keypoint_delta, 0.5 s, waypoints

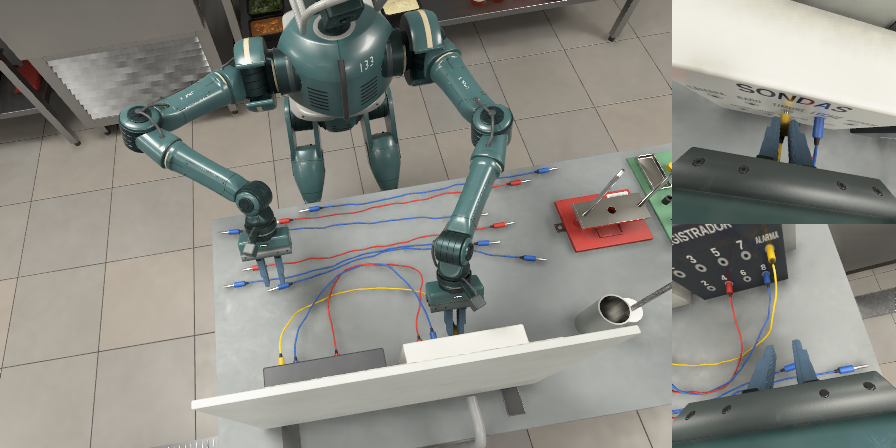R -215 1000 371, 8 82 -57, -99 -1 -15, 24. L 188 1021 254, 8 83 -56, -99 0 -14, 12. Base. Camera 1125, -6 89 45, 100 7 0

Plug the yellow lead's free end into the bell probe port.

R500501498499501501499501501 L503500484512497498488497495 B500500500
